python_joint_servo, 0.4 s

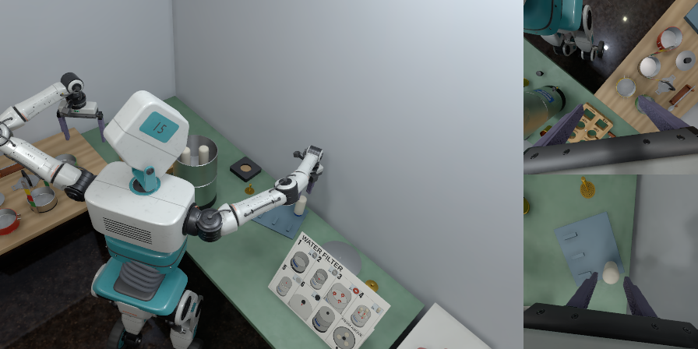R joints 97 46 -116 41 -71 80 -61, 571 -509 152, 0 0 -100, 80 -60 0, 60. L joints 10 116 19 113 -54 104 -131, 301 386 406, 0 0 -100, -32 95 0, 128. Torso joints 352. Base. Camera -756 -521 1586, 69 11 -72, 28 -95 11
right.servo_j([1.693, 0.800, -2.027, 0.718, -1.238, 1.395, -1.057])
right.gripper.move(0.060)
left.servo_j([0.171, 2.024, 0.336, 1.977, -0.937, 1.820, -2.284])
left.gripper.move(0.128)
torso.move(0.352)
base.move(0.000, 0.000, 0.000)

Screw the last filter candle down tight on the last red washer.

right.servo_j([1.636, 0.787, -2.003, 0.679, -1.232, 1.368, -1.252])
left.servo_j([0.170, 2.025, 0.337, 1.976, -0.938, 1.819, -2.284])
